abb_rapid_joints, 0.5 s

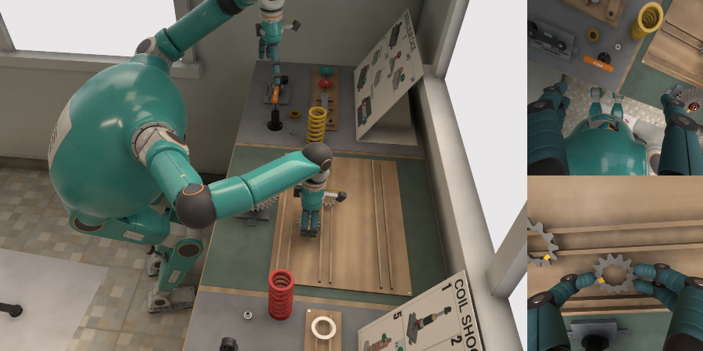R joints 80 112 -41 106 -71 89 -47, 451 -448 8, -1 0 -100, -34 -94 0, 48, tips 0 -34 133, 12 31 131, -12 31 131. L joints 157 33 -66 71 -62 115 -8, 438 -53 250, 0 0 -100, 0 -100 0, 126, tips 0 75 145, 12 -74 147, -12 -74 147. Torso joints 258. Base. Camera 162 -1197 958, 16 70 -70, 98 -22 0
T_ROB_R: MoveAbsJ [79.8,112.4,-40.7,106.3,-71.5,89.1,-47.4], vmax, fine, tool0;
T_ROB_R: g_MoveTo 48.4;
T_ROB_R: Set_thumb [0.0,-34.4,133.1];
T_ROB_R: Set_index [11.5,31.0,131.0];
T_ROB_R: Set_middle [-11.5,31.1,131.1];
T_ROB_L: MoveAbsJ [156.8,33.3,-65.5,70.7,-62.3,114.9,-8.0], vmax, fine, tool0;
T_ROB_L: g_MoveTo 126.1;
T_ROB_L: Set_thumb [0.0,75.1,145.4];
T_ROB_L: Set_index [11.5,-74.1,146.5];
T_ROB_L: Set_middle [-11.5,-74.1,146.5];
Set_torso [258.2];
Set_base [0.0,0.0,0.0];

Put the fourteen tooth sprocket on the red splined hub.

T_ROB_R: MoveAbsJ [91.1,117.0,-40.7,112.8,-65.2,97.2,-66.3], vmax, fine, tool0;
T_ROB_R: g_MoveTo 33.4;
T_ROB_R: Set_thumb [0.0,-30.5,131.2];
T_ROB_R: Set_index [11.5,26.9,130.0];
T_ROB_R: Set_middle [-11.5,27.0,130.1];
T_ROB_L: MoveAbsJ [156.6,33.4,-65.6,70.9,-62.3,114.8,-8.0], vmax, fine, tool0;
Set_torso [259.4];
